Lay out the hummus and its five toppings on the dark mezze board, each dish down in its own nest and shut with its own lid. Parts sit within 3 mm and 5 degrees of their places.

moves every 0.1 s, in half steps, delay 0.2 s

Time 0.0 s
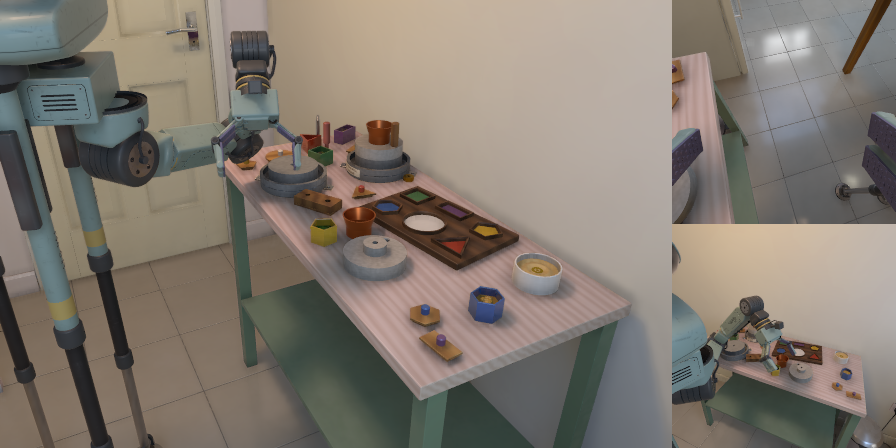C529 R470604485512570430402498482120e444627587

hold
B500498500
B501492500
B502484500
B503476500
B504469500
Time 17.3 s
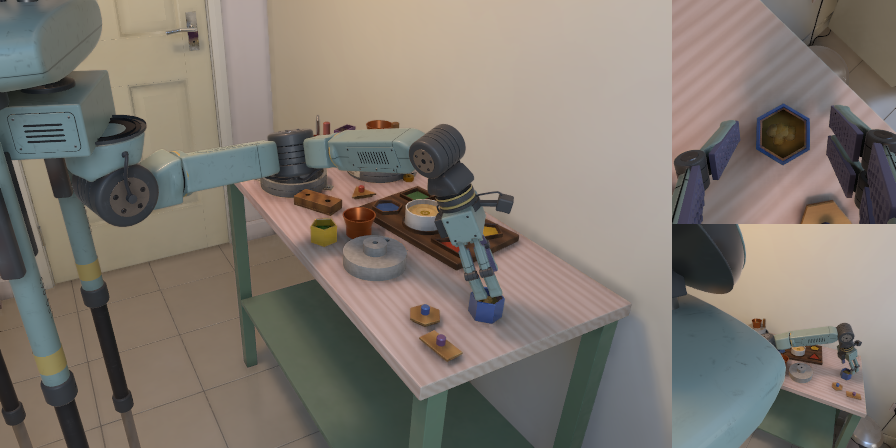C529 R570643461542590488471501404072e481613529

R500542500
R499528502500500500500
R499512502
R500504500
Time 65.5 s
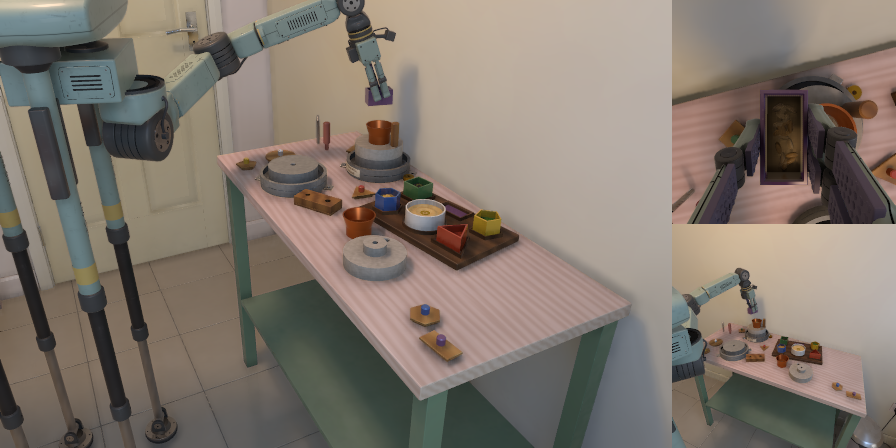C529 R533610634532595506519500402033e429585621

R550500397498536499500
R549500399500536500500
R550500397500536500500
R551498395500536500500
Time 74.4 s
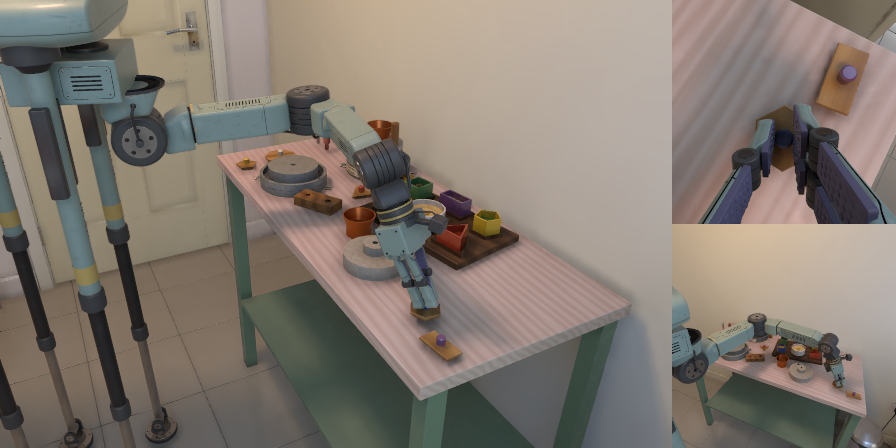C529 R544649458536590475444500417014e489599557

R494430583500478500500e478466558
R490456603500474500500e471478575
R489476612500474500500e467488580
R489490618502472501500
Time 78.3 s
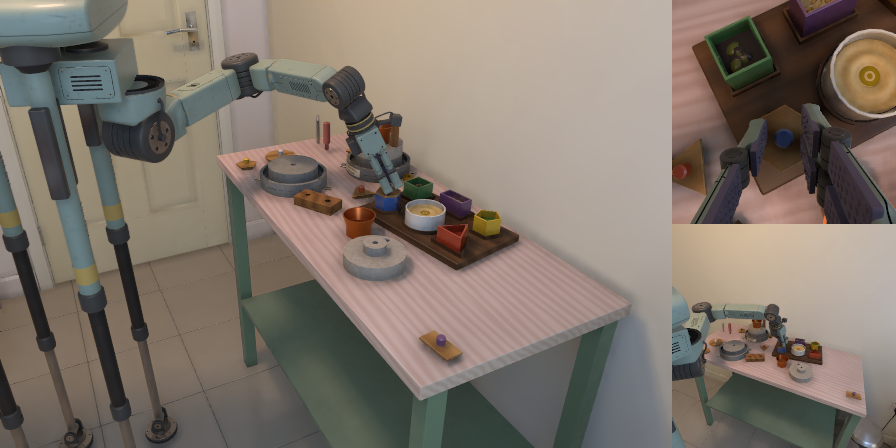C529 R534640557543590508518500402028e445595616

R500478500
R495458509500498500500
R489438524500492500500
R475438548500482500508
R458462576500472500500
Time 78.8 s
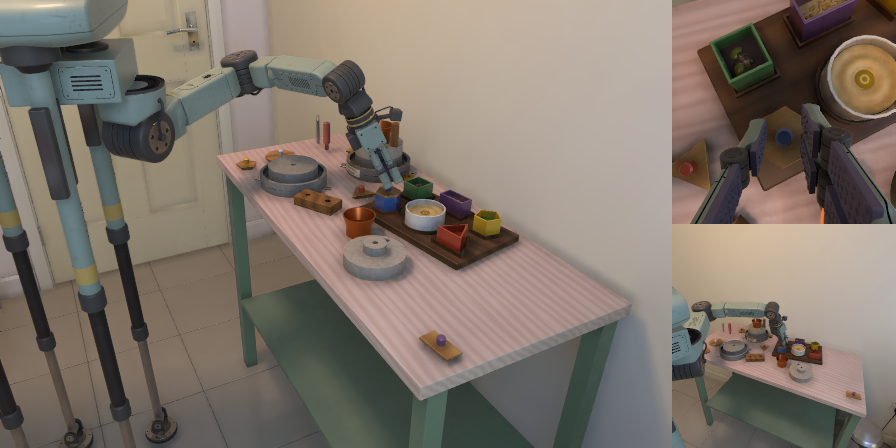C529 R534636557543590508518500402028e444593616

R450496592500466500500
R450528592500464500500
R459558574499466502500
R473578548499468502500
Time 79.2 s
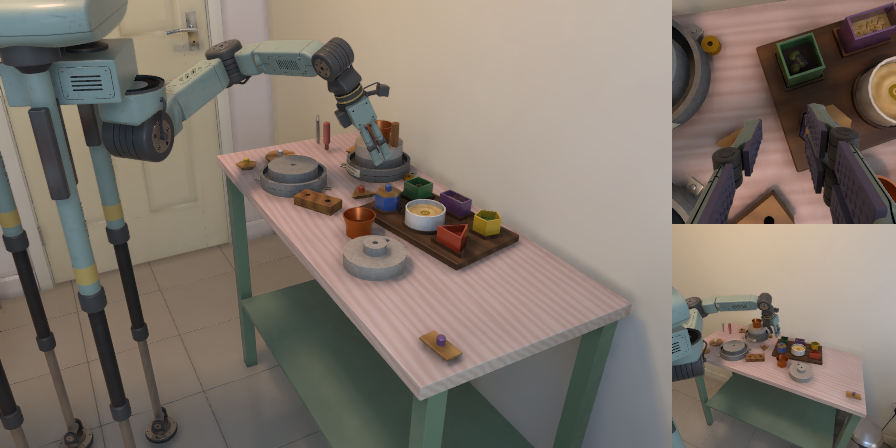C529 R526627571542590515535500406036e434589620

R486580527500474500500
R494560510502484501500
R499532504
R500512500
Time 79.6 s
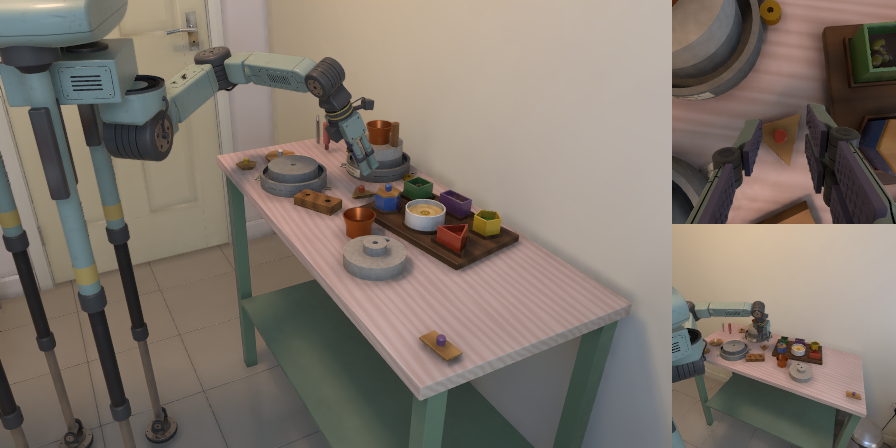C529 R520641583537590524555499416036e426594624

hold
hold
hold
R501508498
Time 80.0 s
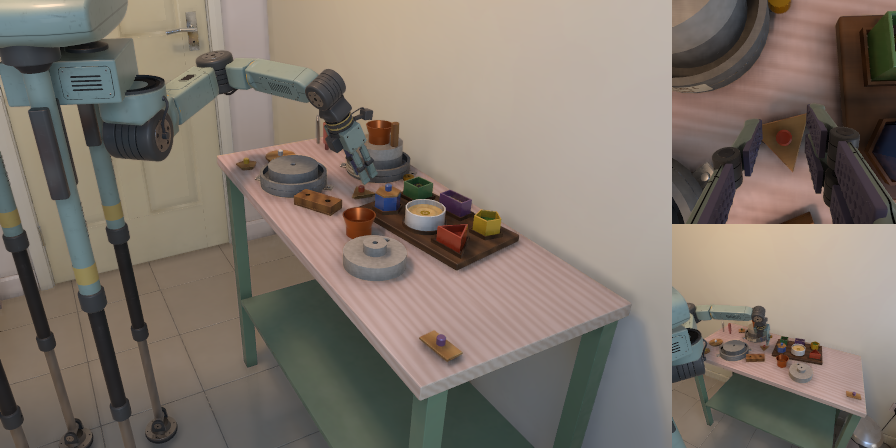C529 R519646583536590525557500418036e427596624

R501516498
R500526500
R502530501498500499492
R500528500
R500520500500500500500
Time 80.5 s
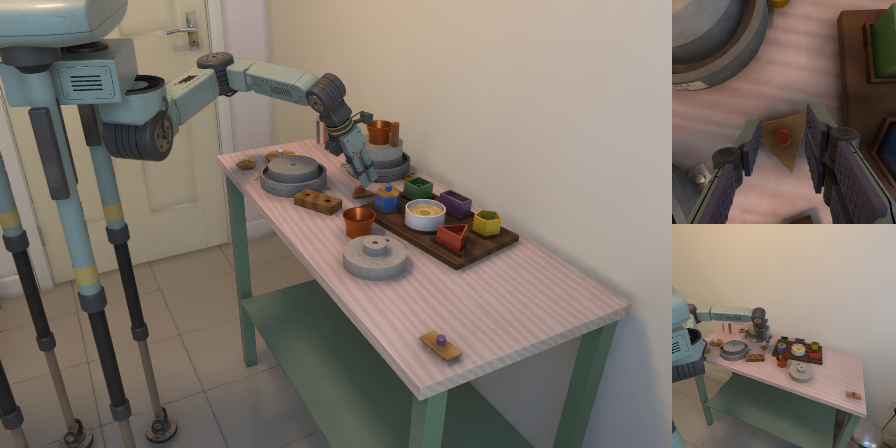C529 R520649583536590525557500418036e427597624

hold
hold
hold
R500500500500500500482
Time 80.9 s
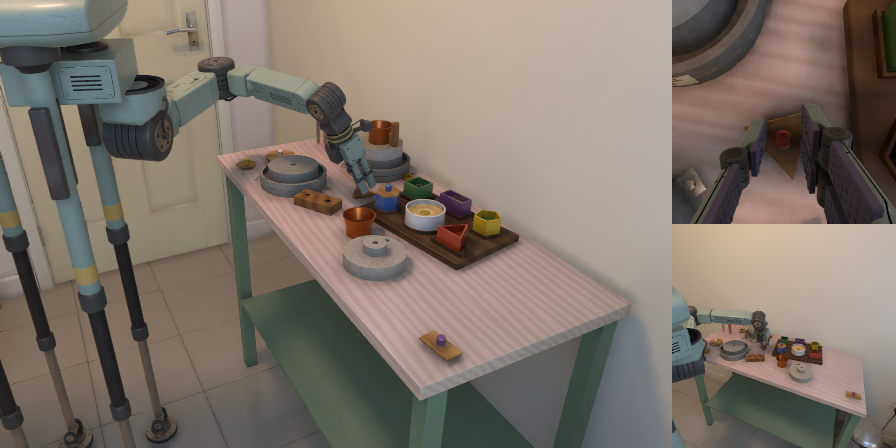C529 R520653583536590525557500418028e427599624

hold
hold
hold
hold
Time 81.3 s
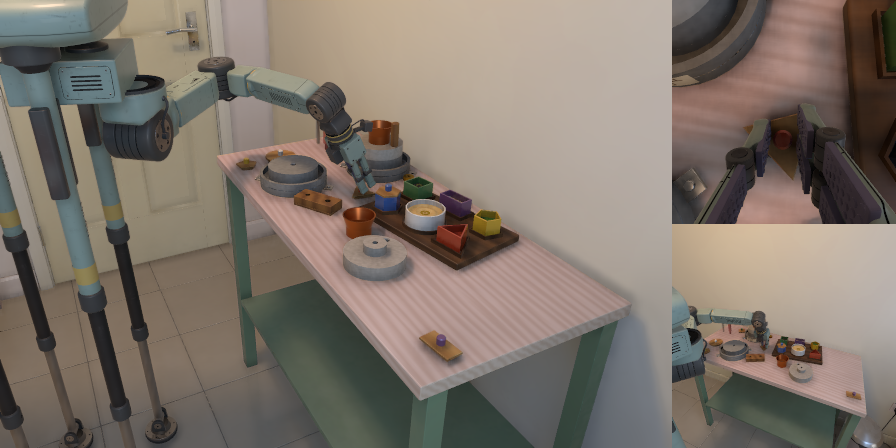C529 R520653583536590525557500418021e427599624

hold
hold
R500500500500500500490
hold
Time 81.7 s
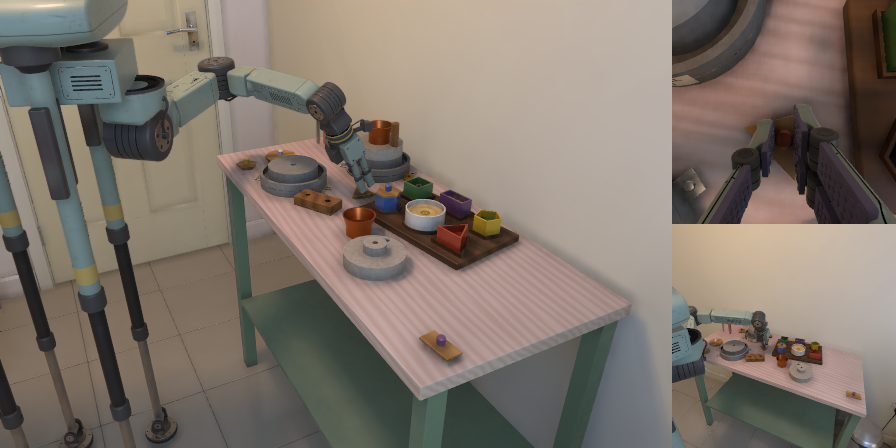C529 R520653583536590525557500418015e427599624

hold
hold
hold
R500488500
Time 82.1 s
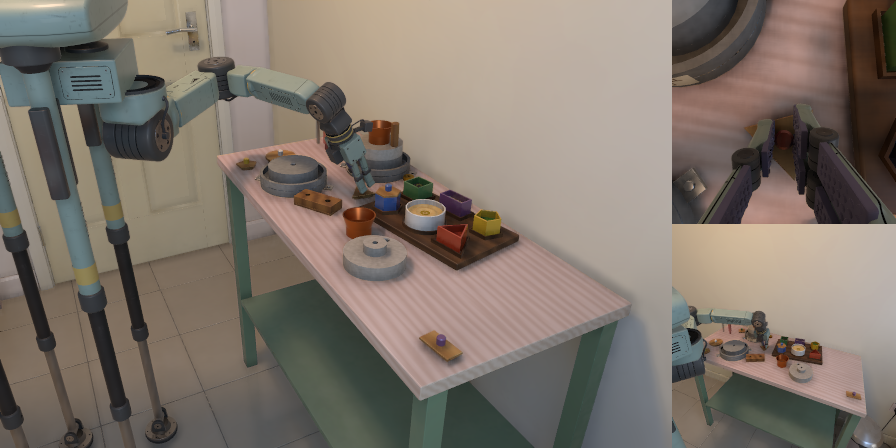C529 R520653583536590525557500418015e427599624

R500470500500502500500
R504442495500508500500
R509420488500514500500
R516416474500524500500
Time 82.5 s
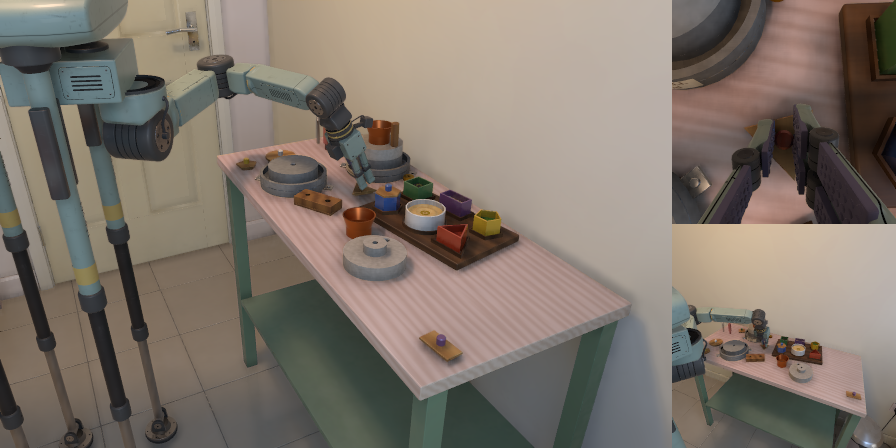C529 R520649583536590524556500417014e427598624

R526424459500532500500
R539438444500538500500
R544456435501538498500
R549470427501538498500
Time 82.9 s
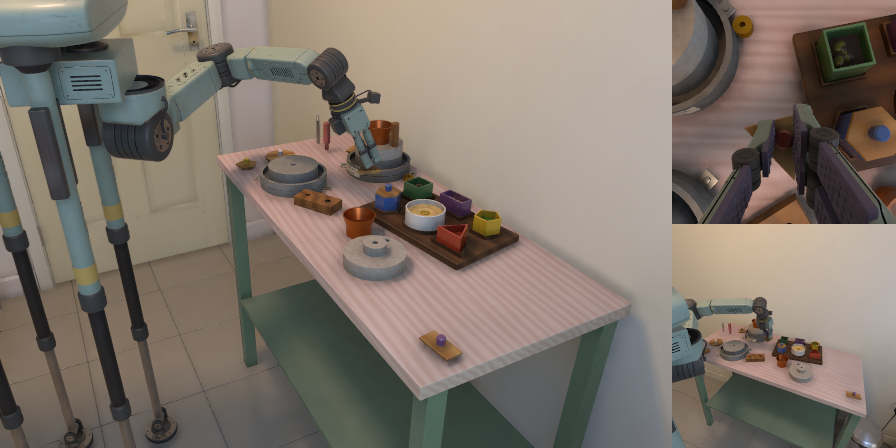C529 R524633576540590517540500408014e429591622

R550484425500538500500
R553492424500538500500e559512473
R551498423498538499500
R551500423499538497500
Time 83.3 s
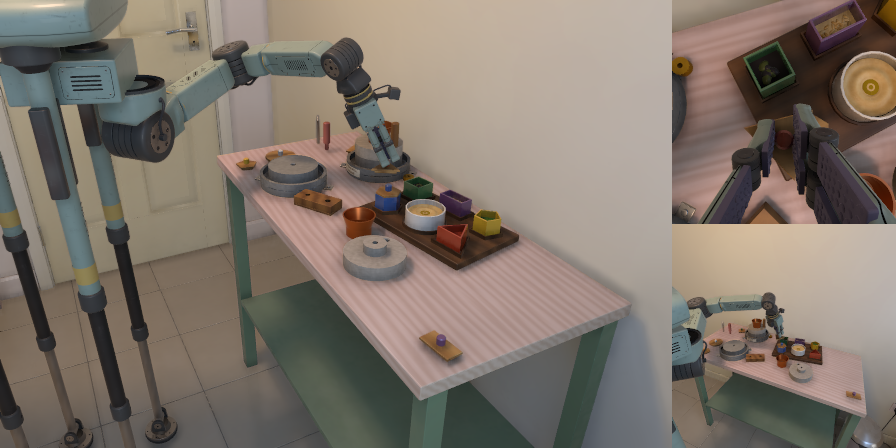C529 R534627561543590506513500401014e440589617

R552500421499538497500
R552500421501538498500
R551500423500538500500
R551500423500538500500
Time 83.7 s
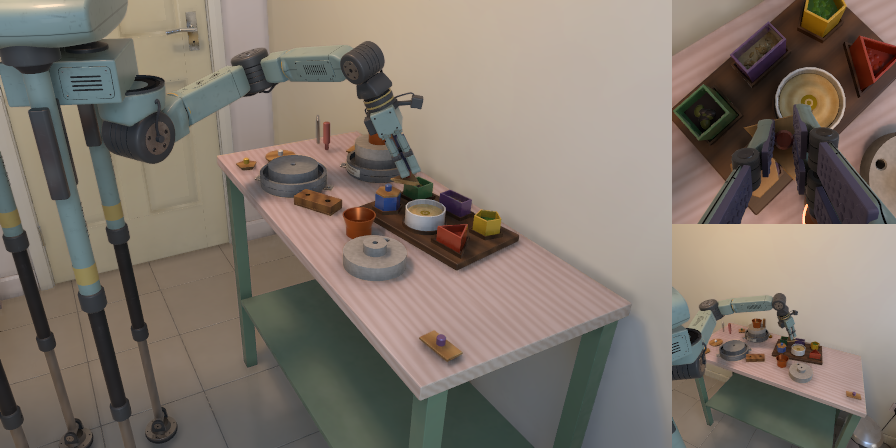C529 R545627545543590494486500401014e452591611

R548502424499538497500
R550506420499538497500
R550512425498536499500
R549522427500532500500
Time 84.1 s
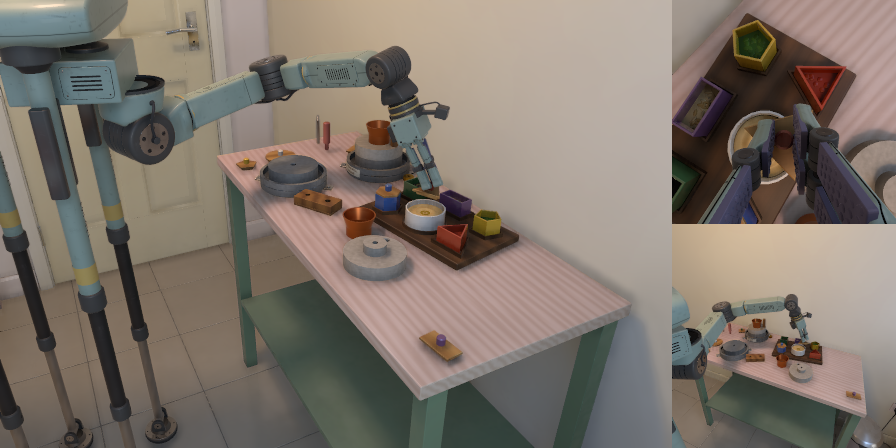C529 R555627529540590482459500409014e465593600

R542530435501526498500
R527532457499516497500
R513530482
R503518497
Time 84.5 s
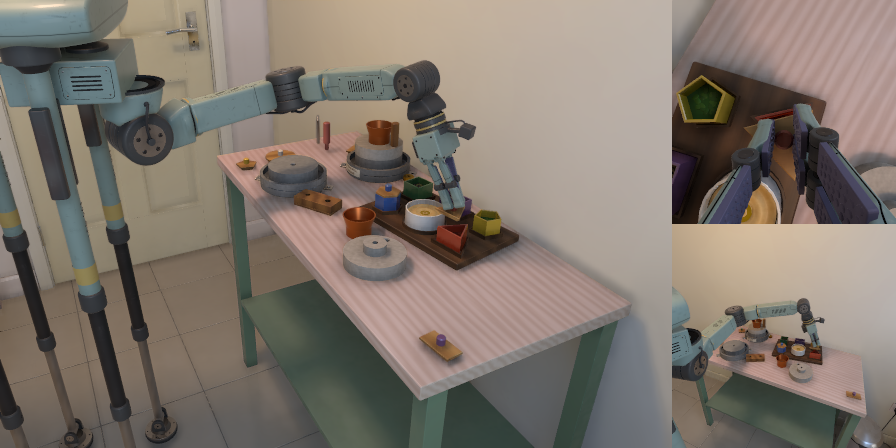C529 R564631515535590475442500419014e475596588

hold
R500500500
hold
hold
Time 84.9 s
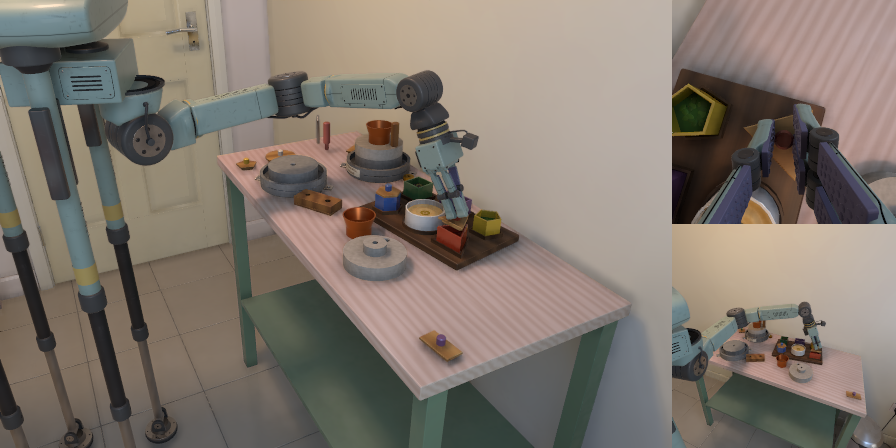C529 R566635513535590473439500420014e476599587

R499508502
R499514502502502501500
R502518501
R502518501
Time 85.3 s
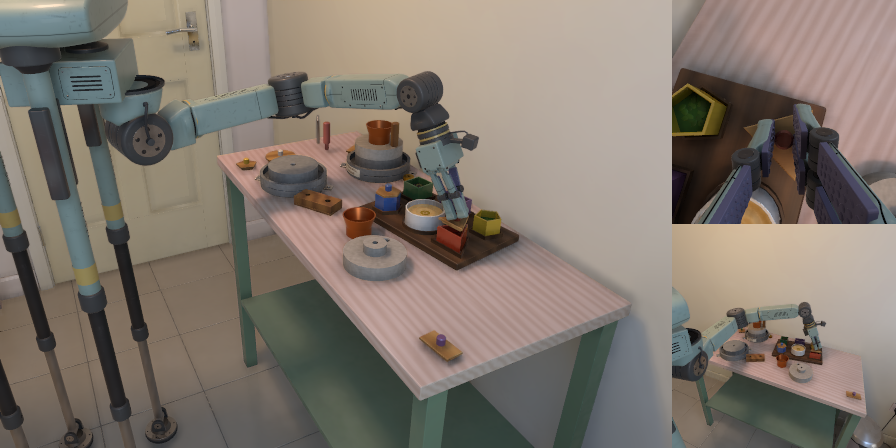C529 R566636513535590473440500420014e477599587

R500516500
R500514500
R500504500
R500500500
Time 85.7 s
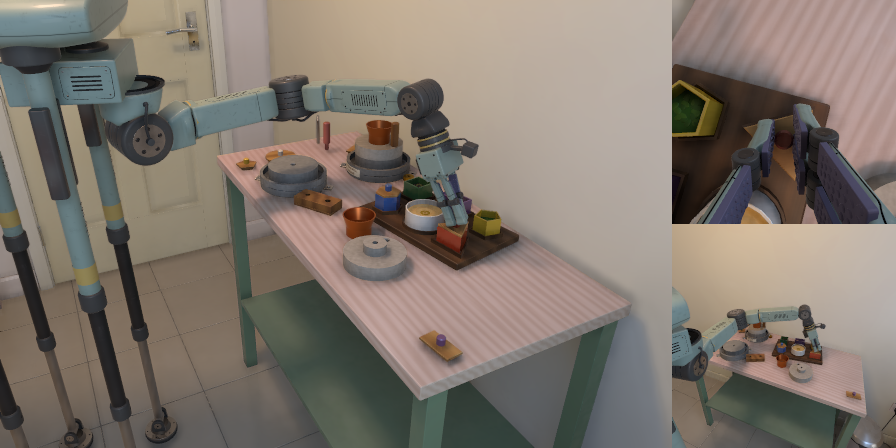C529 R566640513534590473439500421014e477601587

hold
hold
R500500500500500500513
hold
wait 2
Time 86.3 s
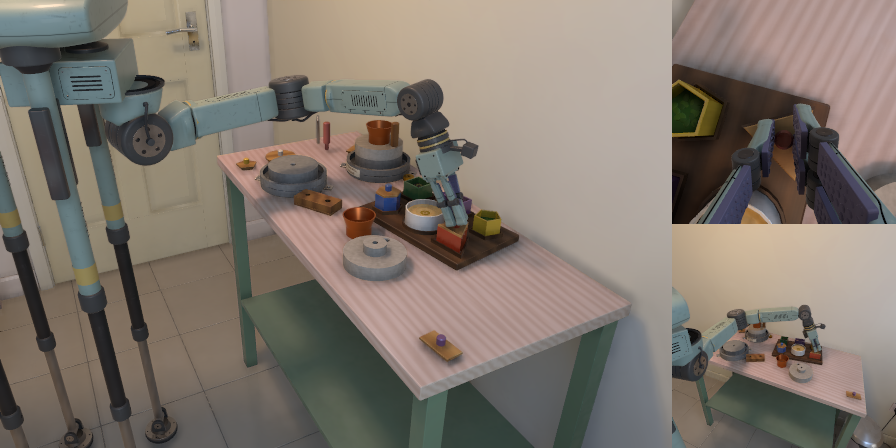C529 R566640513535590473439500421015e477601587

hold
hold
R500492500
R500478500
R497460490
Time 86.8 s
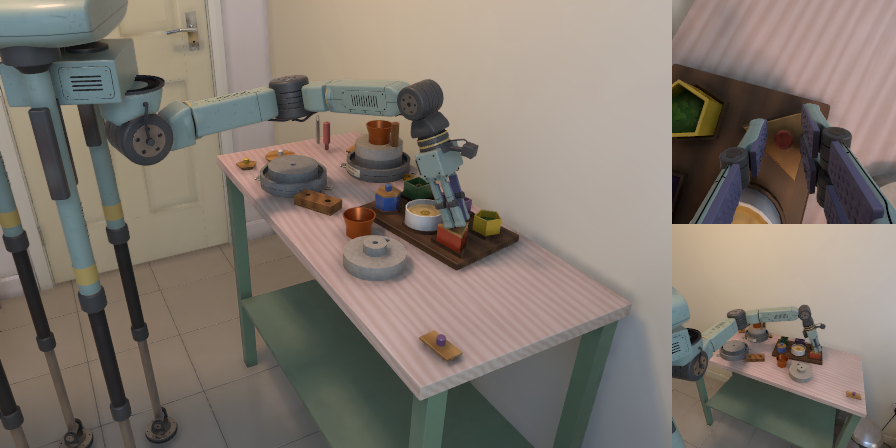C529 R566640513534590473439500421028e477601587

R493442474500498500500
R487444446500494500508
R481460416500490500500
R475482396500486500500e525478445
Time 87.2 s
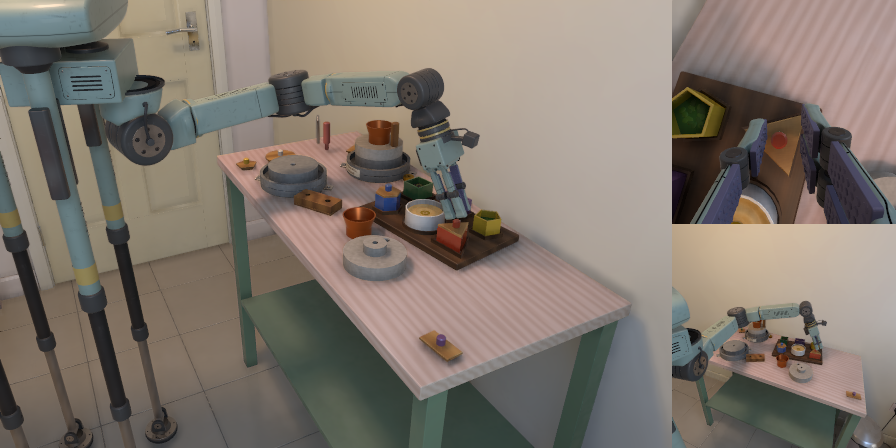C529 R565632511535590473439500421028e477596585

R473494391500486500500e528488438
R473498391500486500500
R473498391500484500500
R474498389500484500500
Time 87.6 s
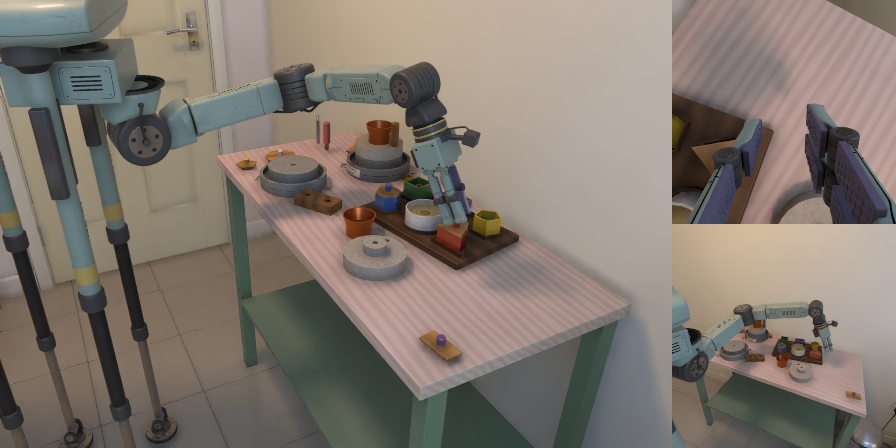C529 R561627491537590477446500416036e482591574

R474500389500484500500
R474502394500486500500
R473508391500486500500
R474520394498486499500
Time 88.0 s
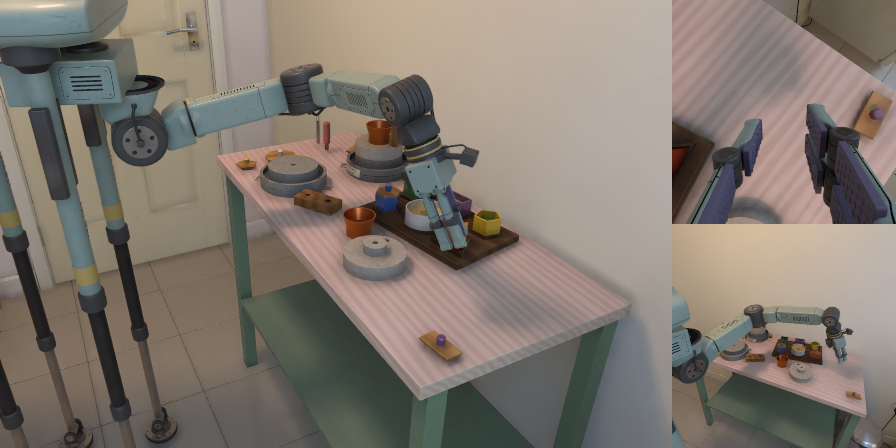C529 R555626468539590481457500410036e487588557

R475536398499484497500
R479556415501486498500
R485572439500488500500
R490572464500492500500
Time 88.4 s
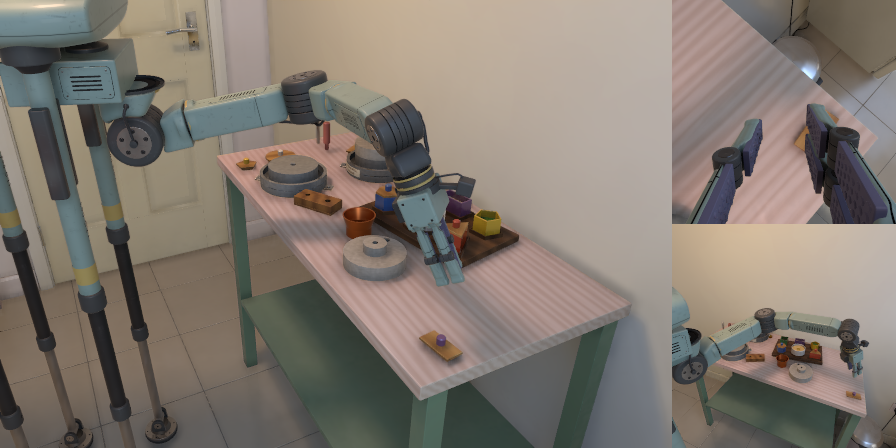C529 R550631446541590485467500406036e489587538

R496556483
R498530495
R500514500
hold
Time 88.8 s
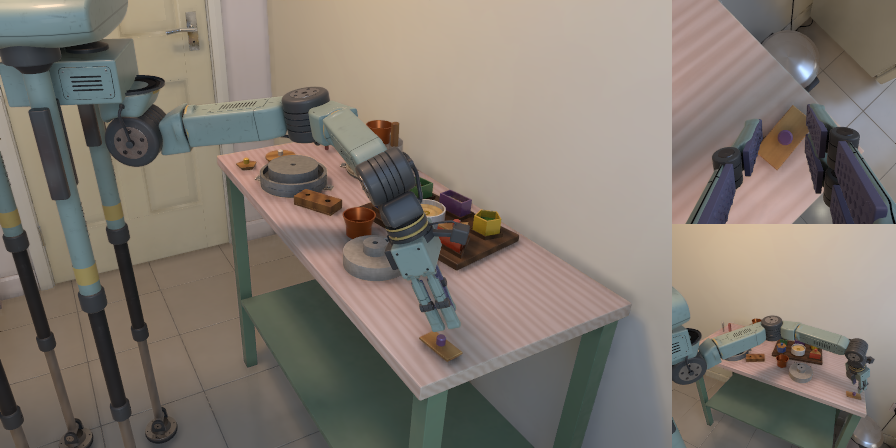C529 R548644437542590489473501404036e490593529

hold
hold
R500506500
R500516500
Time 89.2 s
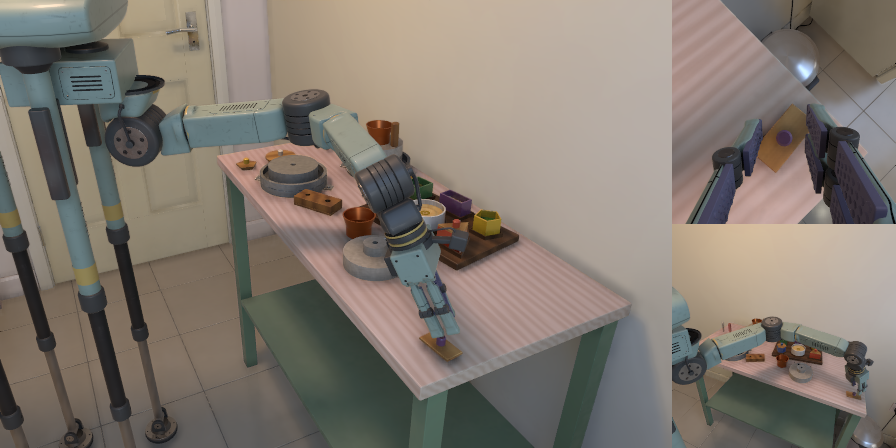C529 R548646437542590488472501404036e490594529

R500526500
R500532500499498502492
R500528500
R500520500500500500500
